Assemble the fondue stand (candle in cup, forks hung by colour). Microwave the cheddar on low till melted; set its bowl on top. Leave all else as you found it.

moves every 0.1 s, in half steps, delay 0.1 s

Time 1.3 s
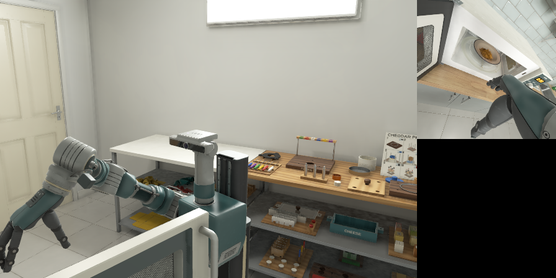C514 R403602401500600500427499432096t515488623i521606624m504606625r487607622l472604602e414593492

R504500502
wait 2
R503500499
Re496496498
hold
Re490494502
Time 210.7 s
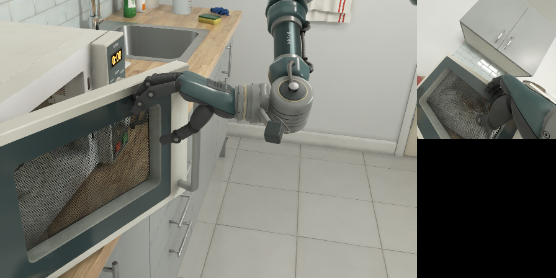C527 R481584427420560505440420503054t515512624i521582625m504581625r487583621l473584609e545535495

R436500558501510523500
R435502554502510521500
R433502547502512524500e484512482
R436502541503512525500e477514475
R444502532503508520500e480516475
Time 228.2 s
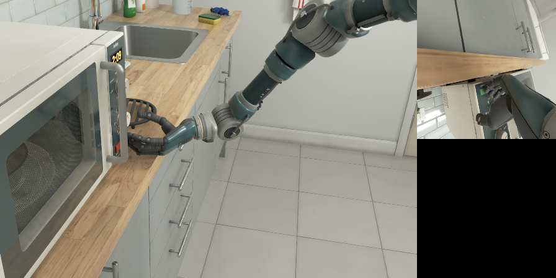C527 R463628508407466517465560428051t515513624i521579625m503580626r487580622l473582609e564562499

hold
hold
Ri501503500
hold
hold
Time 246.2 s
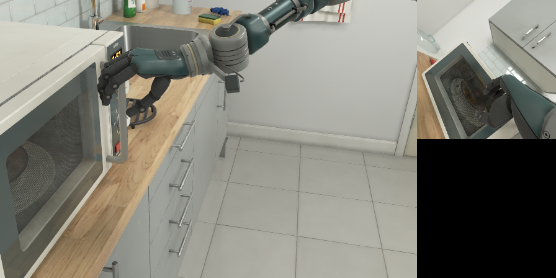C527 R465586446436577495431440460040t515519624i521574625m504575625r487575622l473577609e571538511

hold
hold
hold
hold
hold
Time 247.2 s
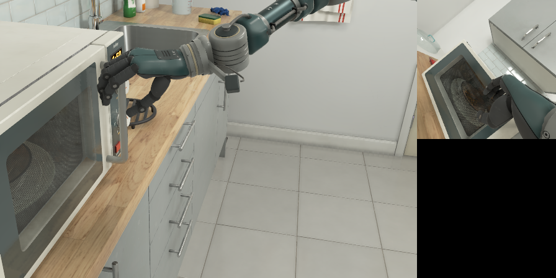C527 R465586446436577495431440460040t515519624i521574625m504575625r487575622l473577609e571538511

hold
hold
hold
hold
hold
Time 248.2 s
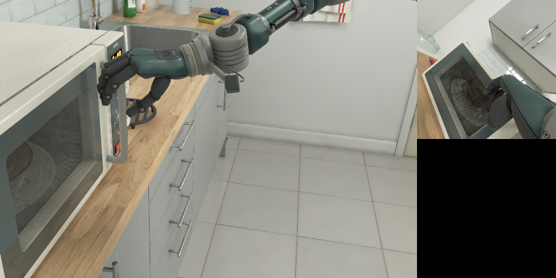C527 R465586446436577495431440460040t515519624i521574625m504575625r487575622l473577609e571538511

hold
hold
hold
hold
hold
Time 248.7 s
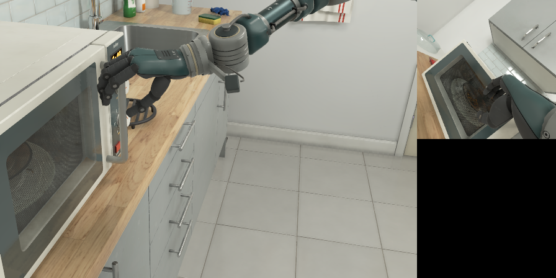C527 R465586446436577495431440460040t515519624i521574625m504575625r487575622l473577609e571538511

hold
hold
hold
hold
hold
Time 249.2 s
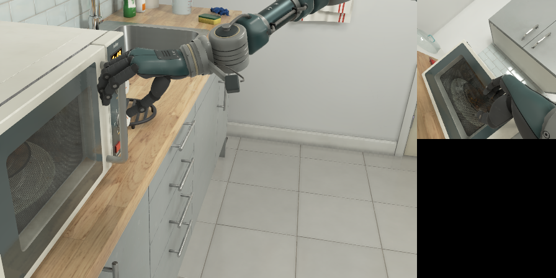C527 R465586446436577495431440460040t515519624i521574625m504575625r487575622l473577609e571538511

hold
hold
hold
hold
hold
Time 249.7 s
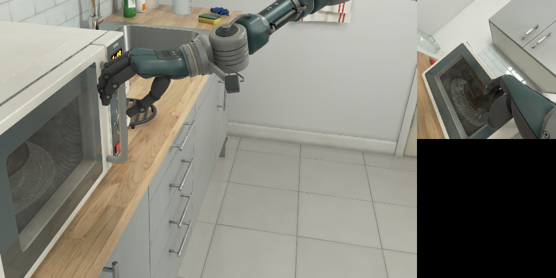C527 R465586446436577495431440460040t515519624i521574625m504575625r487575622l473577609e571538511

hold
hold
hold
hold
hold
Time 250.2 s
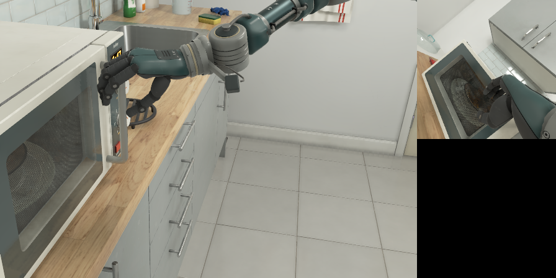C527 R465586446436577495431440460040t515519624i521574625m504575625r487575622l473577609e571538511

hold
hold
hold
hold
hold
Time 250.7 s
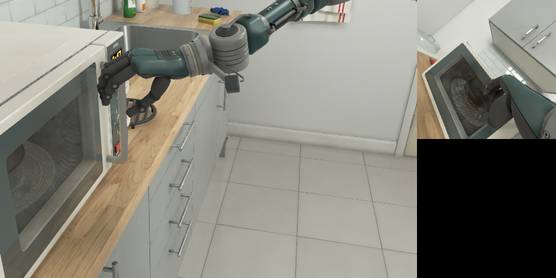C527 R465586446436577495431440460040t515519624i521574625m504575625r487575622l473577609e571538511

hold
hold
hold
hold
hold
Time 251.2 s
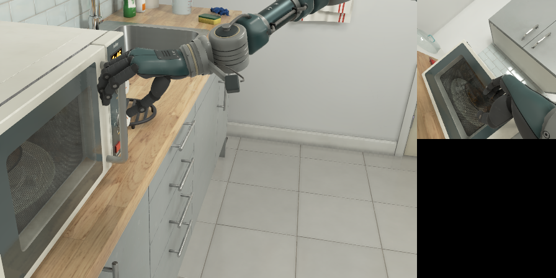C527 R465586446436577495431440460040t515519624i521574625m504575625r487575622l473577609e571538511

hold
hold
hold
hold
hold
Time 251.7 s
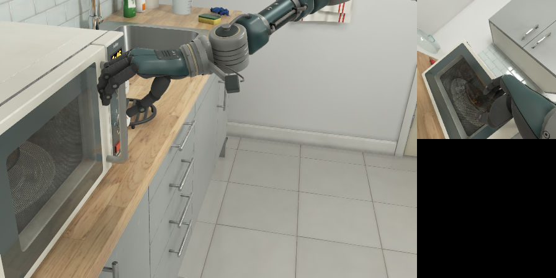C527 R465586446436577495431440460040t515519624i521574625m504575625r487575622l473577609e571538511

hold
hold
hold
hold
hold
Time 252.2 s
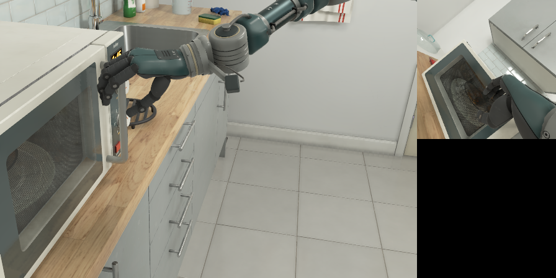C527 R465586446436577495431440460040t515519624i521574625m504575625r487575622l473577609e571538511

hold
hold
hold
hold
hold
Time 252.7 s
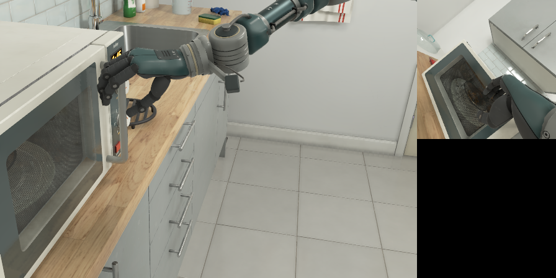C527 R465586446436577495431440460040t515519624i521574625m504575625r487575622l473577609e571538511

hold
hold
hold
hold
hold
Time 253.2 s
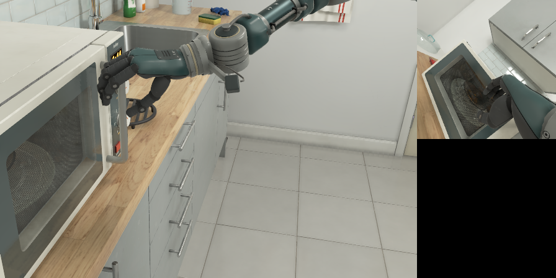C527 R465586446436577495431440460040t515519624i521574625m504575625r487575622l473577609e571538511

hold
hold
hold
hold
hold
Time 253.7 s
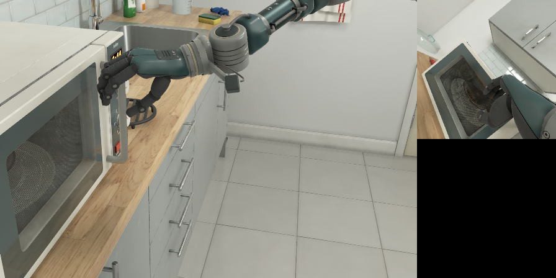C527 R465586446436577495431440460040t515519624i521574625m504575625r487575622l473577609e571538511

hold
hold
hold
hold
hold
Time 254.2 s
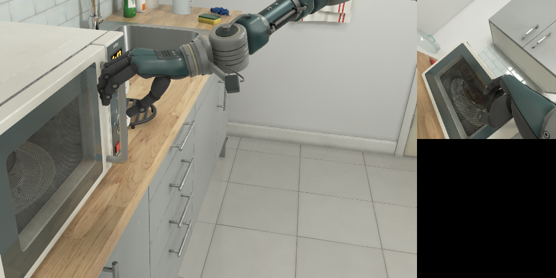C527 R465586446436577495431440460040t515519624i521574625m504575625r487575622l473577609e571538511

hold
hold
hold
hold
hold
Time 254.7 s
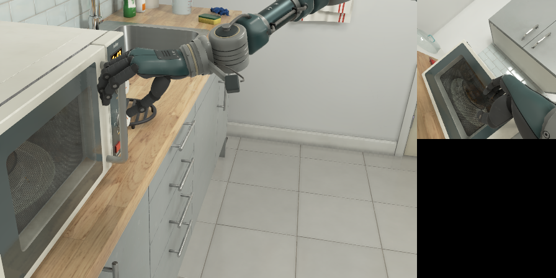C527 R465586446436577495431440460040t515519624i521574625m504575625r487575622l473577609e571538511

hold
hold
hold
hold
hold
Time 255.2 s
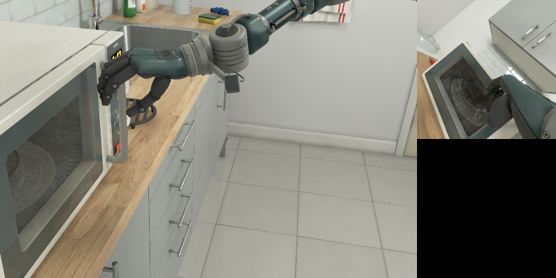C527 R465586446436577495431440460040t515519624i521574625m504575625r487575622l473577609e571538511

hold
hold
hold
hold
hold
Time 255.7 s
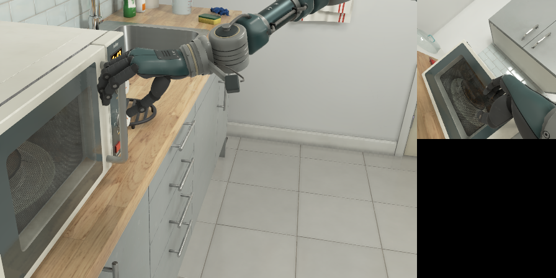C527 R465586446436577495431440460040t515519624i521574625m504575625r487575622l473577609e571538511

hold
hold
hold
hold
hold
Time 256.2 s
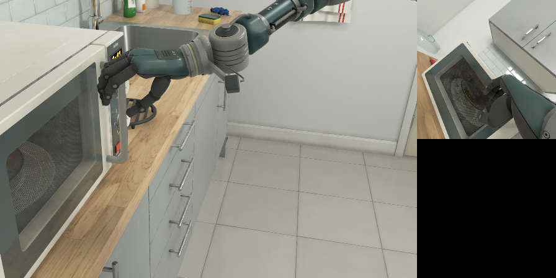C527 R465586446436577495431440460040t515519624i521574625m504575625r487575622l473577609e571538511

hold
hold
hold
hold
hold
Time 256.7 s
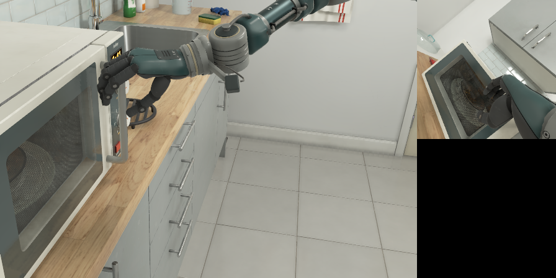C527 R465586446436577495431440460040t515519624i521574625m504575625r487575622l473577609e571538511

hold
hold
hold
hold
hold
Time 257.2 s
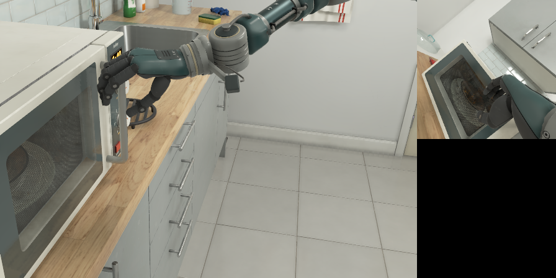C527 R465586446436577495431440460040t515519624i521574625m504575625r487575622l473577609e571538511

hold
hold
hold
hold
hold
